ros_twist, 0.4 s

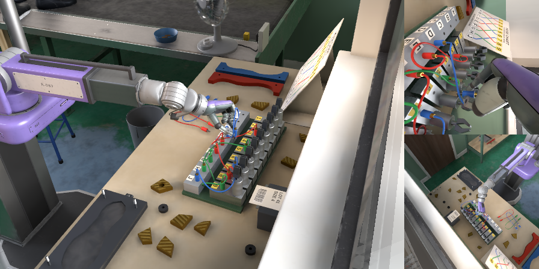R 821 116 153, 68 -13 -72, 22 97 3, 0, tips 15 36 122, 18 59 122, 7 33 70, -8 29 64, -17 31 57. Base. Camera 1186 -884 962, -34 72 -61, 92 40 -4

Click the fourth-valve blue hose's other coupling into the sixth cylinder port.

twist: {linear: {x: 0.043, y: -0.005, z: -0.125}, angular: {x: 0.00, y: -0.03, z: 0.01}}
gripper: {position: 0.000}
thumb: {thumb_x: 0.000, thumb_y: 0.000, thumb_z: 0.000}
index: {index_x: 0.000, index_y: 0.000, index_z: 0.000}
middle: {middle_x: 0.000, middle_y: 0.000, middle_z: 0.000}
ring: {ring_x: 0.000, ring_y: 0.000, ring_z: 0.000}
little: {little_x: 0.000, little_y: 0.000, little_z: 0.000}
cmd_vel: {linear: {x: 0.000, y: 0.000}, angular: {z: 0.000}}
